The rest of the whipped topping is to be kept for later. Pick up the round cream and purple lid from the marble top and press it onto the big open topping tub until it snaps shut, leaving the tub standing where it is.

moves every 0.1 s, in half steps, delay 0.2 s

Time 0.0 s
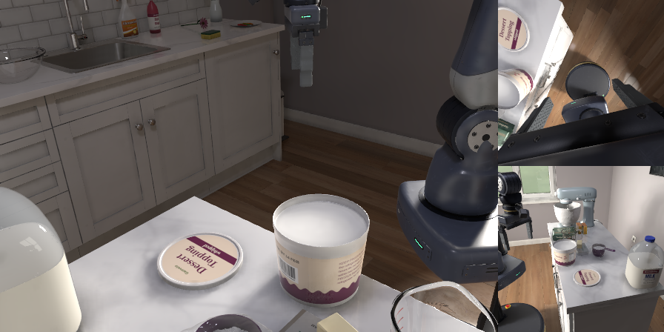C527 R520559462499600501496499600110e605496459

hold
R493506493503502505500
R480516482509506513500
R469524473514512520500
R460528467514514527500
R456532462512514531500
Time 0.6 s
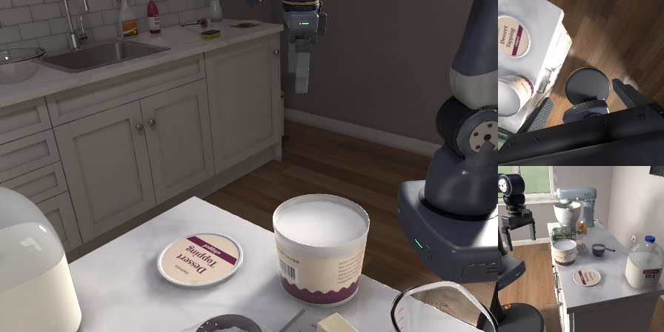C527 R516562459491599507501493600110e606496459

R455532461509514533500
R455530461506512533500
R454532459503512535500
R454532459497512537500
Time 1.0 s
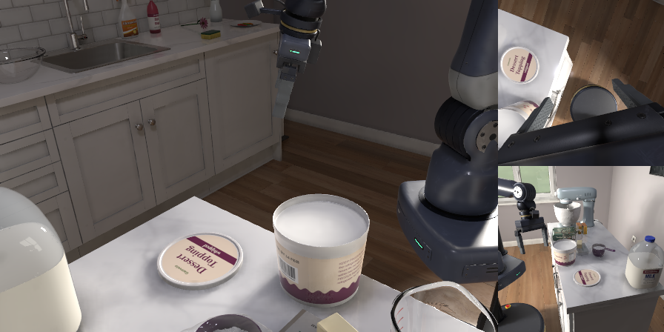C527 R507569450470594516514488598110e605496459

R456530458493510535500
R456528458487508534500
R454530456484508533500
R459528456480506531500
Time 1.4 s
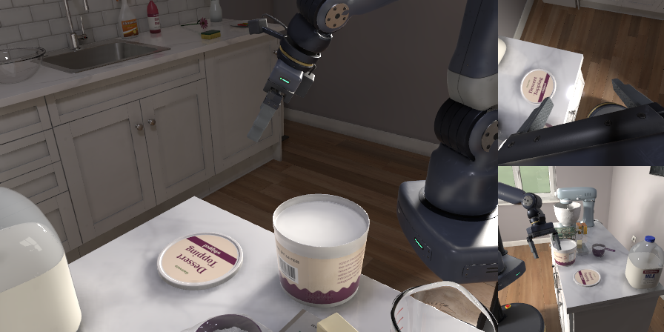C527 R497576440448584515524497597110e602496457

R459528456476504529500
R461528459471504525500
R464526459469502522500
R464524459468502517500
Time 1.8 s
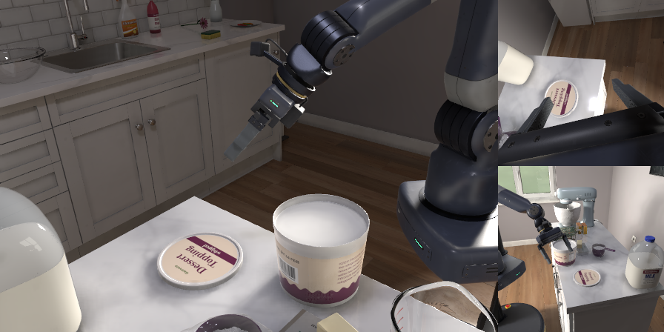C527 R488582430432573504526519595110e596497455

R466524463466500514500
R469524463464500511500
R470520465464498508500
R473520465465498505500
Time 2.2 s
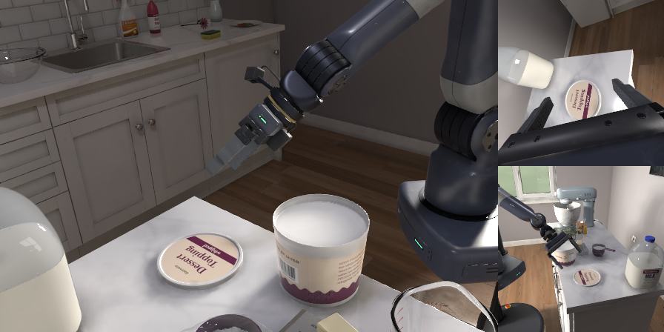C527 R481588421425565487523545587110e588498452

R475518468463498504500
R478518469463496499500
R480518468463494497500
R481516469464494494500
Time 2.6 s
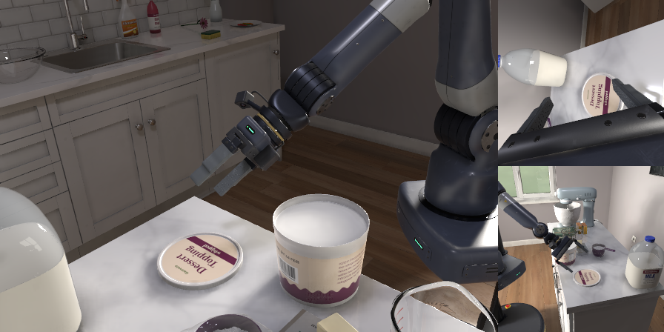C527 R475592414424557469520567572110e579500450

R480514472465494493500
R483514475466494490500
R484512474465492488500
R487512475466492487500
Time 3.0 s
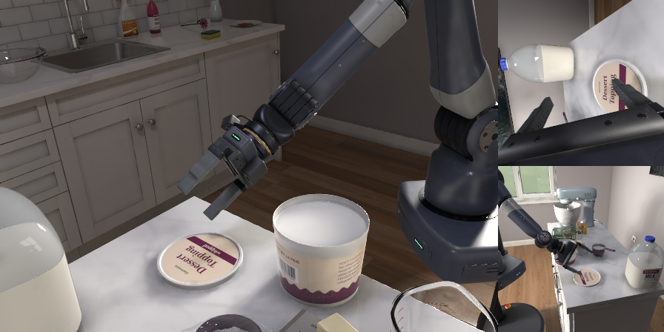C527 R471596407429551451522582553110e569504450

R488512476469492488500
R490508483476492490500
R494504487483494493500
R498502494489496495500
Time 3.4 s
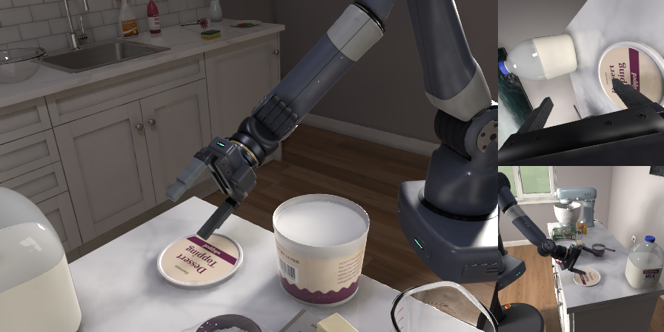C527 R468598402437545436528589536110e560509450

R500500500496498498500
R501498502
hold
hold
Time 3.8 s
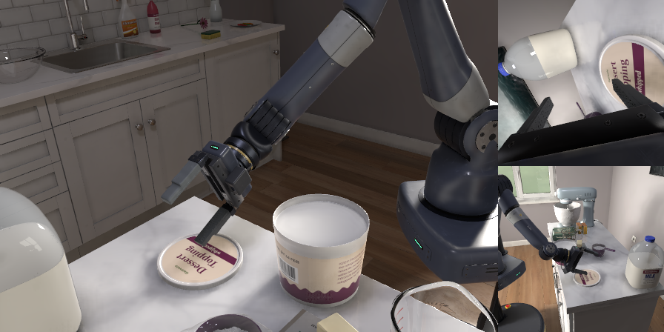C527 R467599401440544433529590532110e558510450

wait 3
R502496503
hold
R501498502
hold
hold
R503502500
R501508502
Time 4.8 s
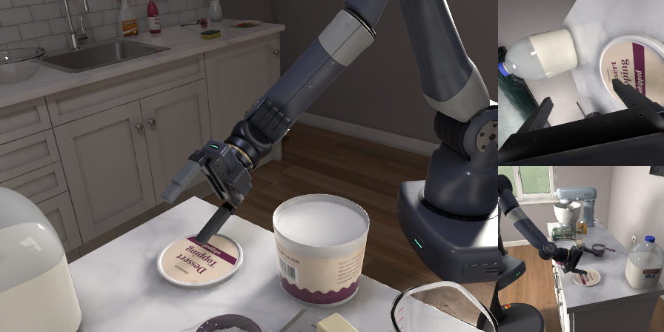C527 R467599401439544433529590532110e558509450

R501510502
R501508502
R503508500
R501508502
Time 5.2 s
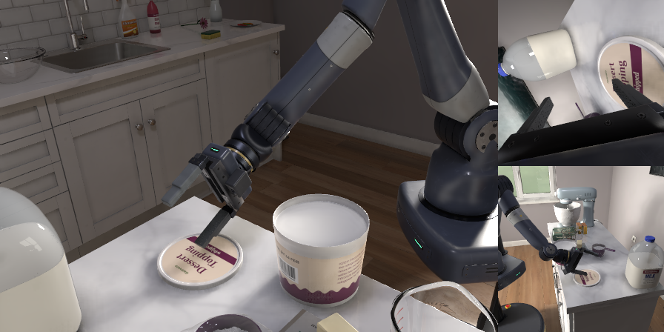C527 R467601401439544433529590532110e557510450

R501508502
R501508502
R503508500
R501510502
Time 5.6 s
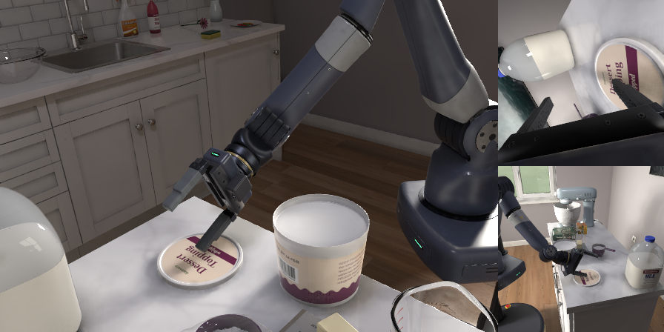C527 R467603401439544433529590532110e556511450

R501510502
R501498502
hold
hold
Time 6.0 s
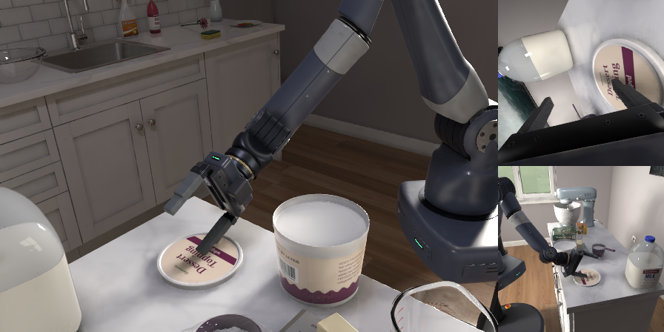C527 R468604401439543433529590532110e555512450

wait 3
R510502510
R519506521
R535506539
R550504553
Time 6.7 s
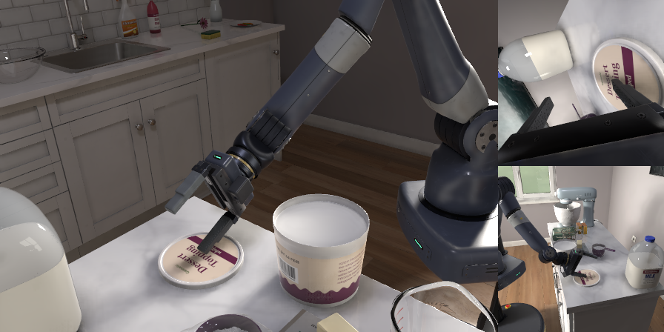C527 R469604403439543433529590532109e556511451

R558504562
R558506562
R549504551
R535504536
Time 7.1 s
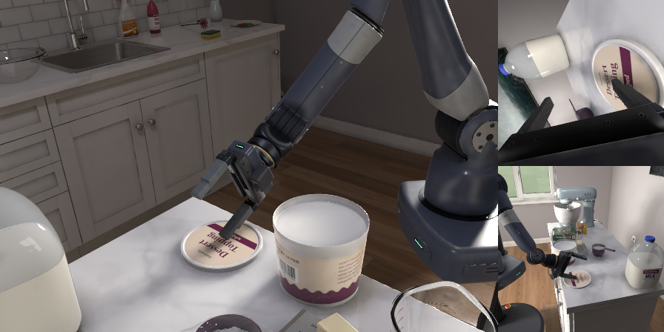C527 R480604415439543433529590532109e561507456

R522506521
R514502512502500499460
R509490509500500497460
R511476512500500500460
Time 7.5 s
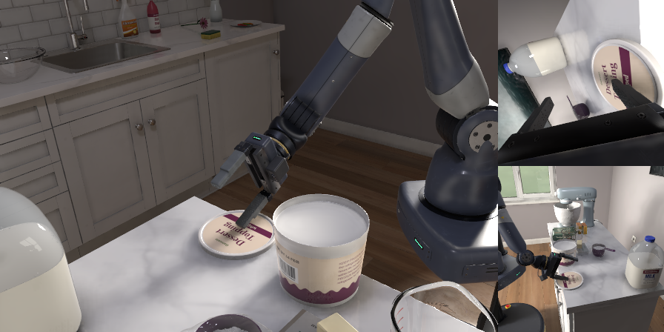C527 R485604420439543433528590532106e564506459

R531476534491500509460
R556484558481500518460
R565492572476500522460
R562492567476500522462
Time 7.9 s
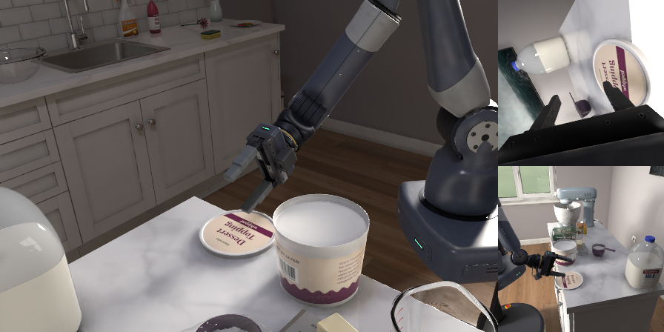C527 R491600427437535431523594526070e567504463

R539494541483500514500
R515498514
hold
hold
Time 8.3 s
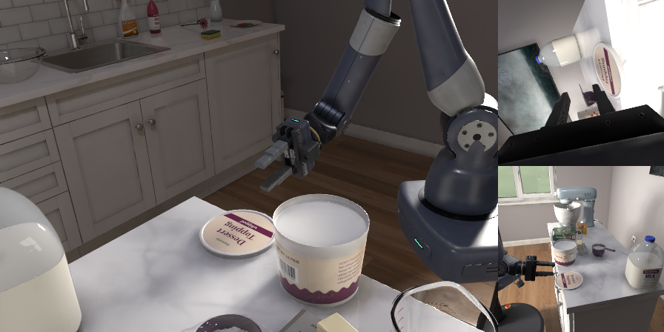C527 R500599437434520428513598514034e564507471

hold
hold
R500500500
R500502500
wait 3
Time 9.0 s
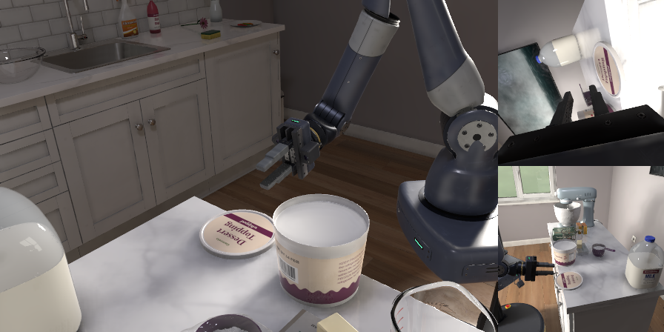C527 R500599436434520427513598514032e563507471

R509520509496500505500
R516542516491500509500
R513560515488500511500
R506566508485500513500
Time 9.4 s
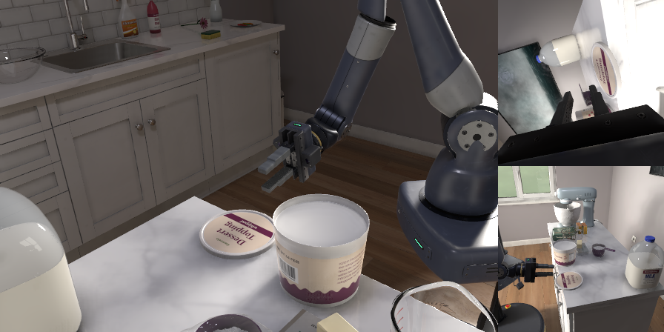C527 R501604438434515427510599511032e557512475

R501562502485500513500
R498550497488500511500
R492532489493500507500
R485514482498500504468
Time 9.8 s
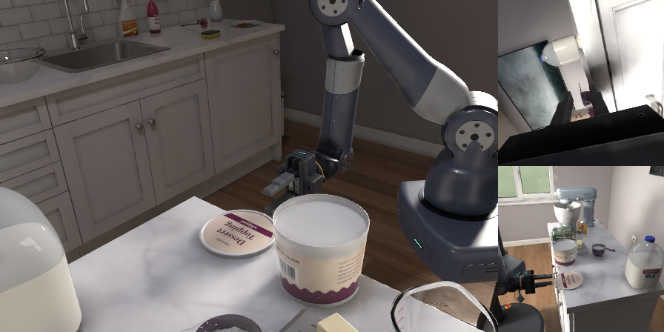C527 R502617439433502426501600501032e538531484

R482504478
R485500482
R492498489
R498498497
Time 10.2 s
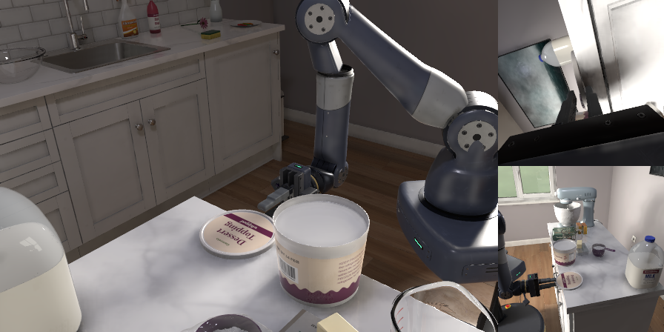C527 R498619434433500426500600500011e534535479

hold
hold
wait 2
R503474500
R503446498
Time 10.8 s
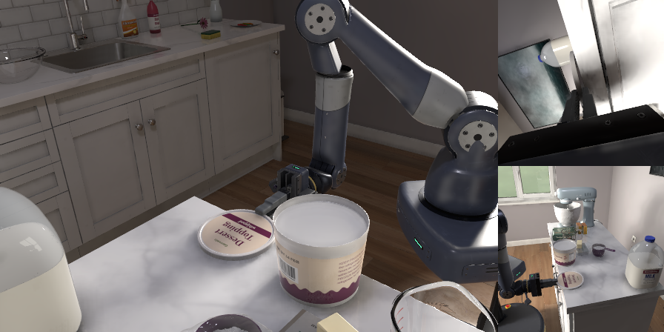C527 R498619434433500426500600500009e534534479

R507420495
R510404493
R513394491
R517398486
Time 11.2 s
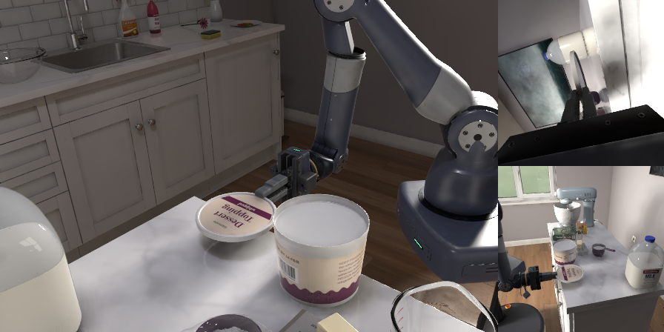C527 R499603433433500426500600500009e547519474

R532414473498494501500
R548438457498486501500
R565466439500480500500
R577492429500474500500
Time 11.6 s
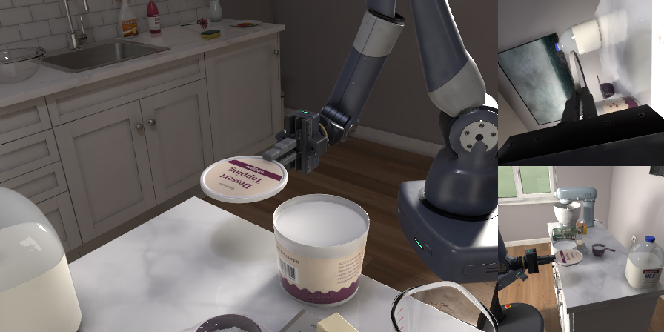C527 R505585427436500423500600500009e568504467

R580504426498472501500
R576506431498474501500
R562506446500480500500
R541504464500486500500
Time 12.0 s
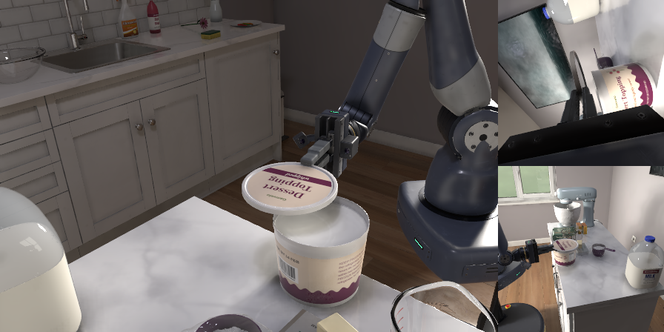C527 R522585412451500413500600500009e571503461

R520502483500492500500
hold
hold
hold
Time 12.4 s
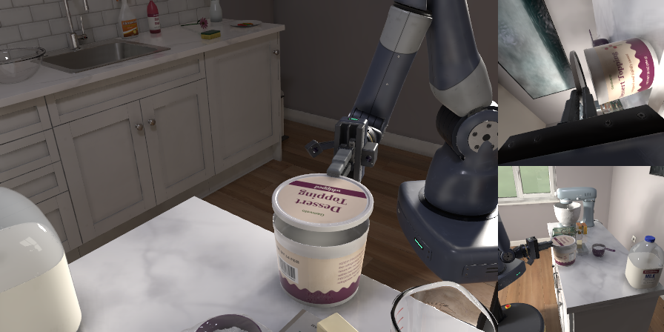C527 R527585407457500410500600500009e571503459

hold
R500512500
R500522500
R500524500
R500518500500500500521
R500510500
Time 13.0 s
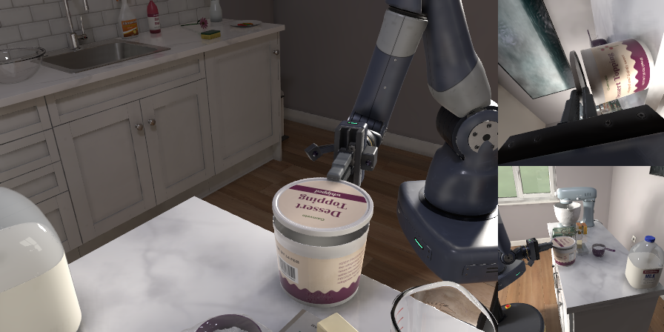C527 R527588407457500410500600500009e565505460

hold
hold
R502498503
R505498511
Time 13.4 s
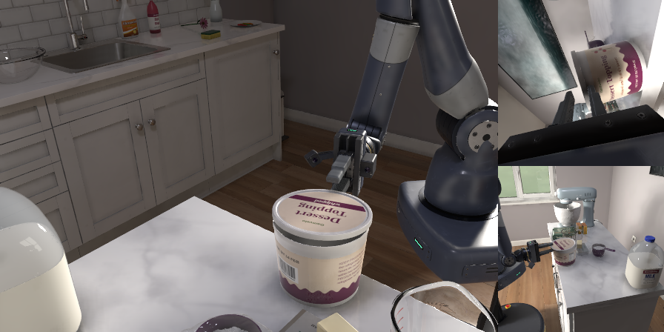C527 R527590406457500410500600500030e563507459

R510500517
R509500520
R508498519
R505490511
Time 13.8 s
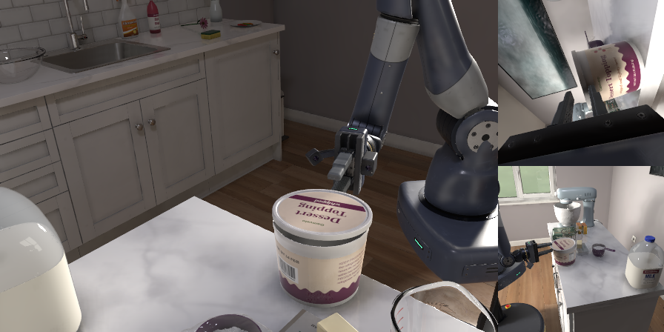C527 R528590409457500410500600500030e563506462

R502482503
R500484497
R497488492
R494494487
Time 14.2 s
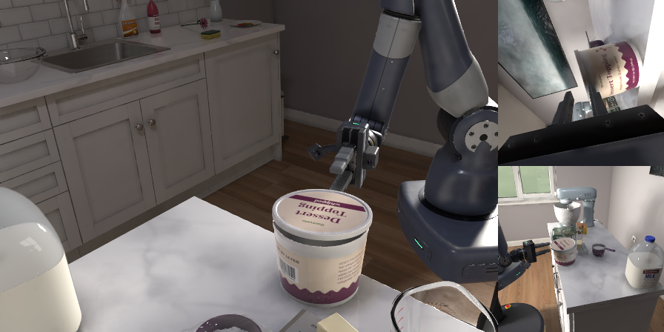C527 R529588411457500410500600500030e568504462

R493498483
R493498483
R492498486
R496500491
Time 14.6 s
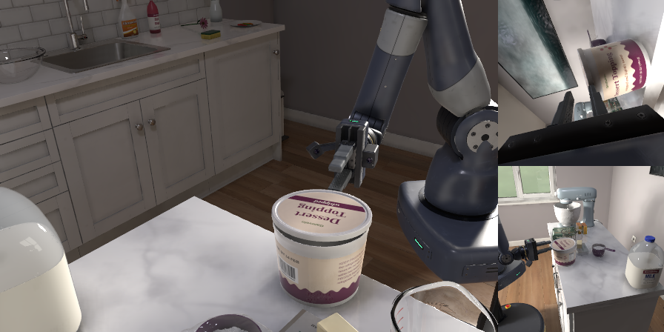C527 R528587408457500410500600500030e568504460

R498500494
hold
hold
R501496504
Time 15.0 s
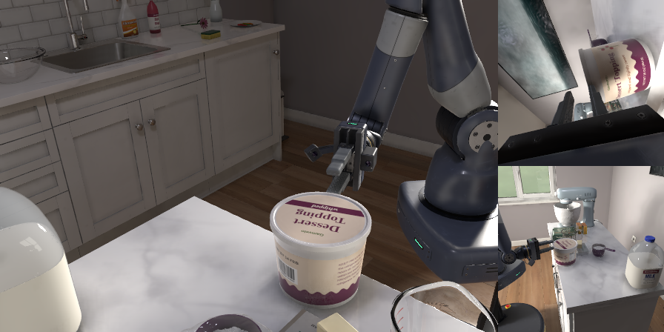C527 R527587406457500410500600500030e568504459

R503490508502500499500
R505480507508498497500
R504472502514498492470
R498474494519500492500
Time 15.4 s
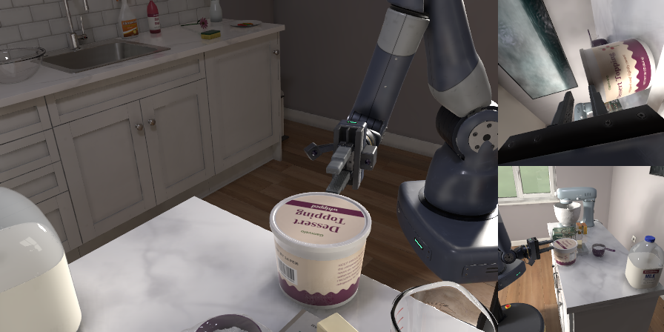C527 R527586406458502409501600501030e574502459

R493484483520500491500
R482496464524500488500
R476506446525500487500
R473510438528500488500
